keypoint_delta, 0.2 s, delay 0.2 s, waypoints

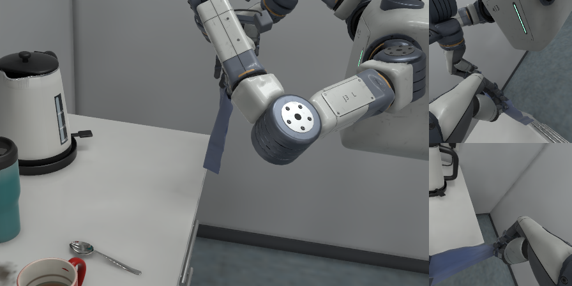R 100 389 1065, -2 100 -4, -59 2 81, 0, tips 15 36 125, 21 49 125, 4 48 125, -13 47 121, -28 49 109. L 78 388 904, 0 100 1, -56 1 -83, 0, tips 15 -41 123, 21 -56 125, 4 -56 124, -12 -52 122, -28 -54 109. Camera 628, 5 49 87, 99 -11 0

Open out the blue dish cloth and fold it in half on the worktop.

R500500500503501497497501504t501510496i499495498m500498499r500500500l500500500 L499500500498501496503501503t500499499i500502500m500500500r500500500l500500500
